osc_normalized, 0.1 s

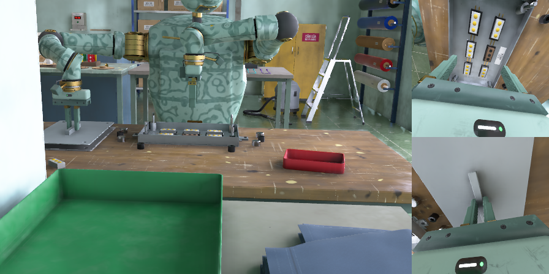R 476 -380 39, -1 0 -100, 0 -100 0, 14. L 427 11 125, 0 0 -100, 100 1 0, 100. Base. Camera 1954 113 377, -97 -4 -24, -4 100 2

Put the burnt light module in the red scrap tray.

[0.000, 0.000, 0.000, 0.000, 0.000, 0.000, 0.99, 0.036, -0.007, -0.011, 0.000, 0.000, 0.000, -0.82, 0.000, 0.000, 0.000]
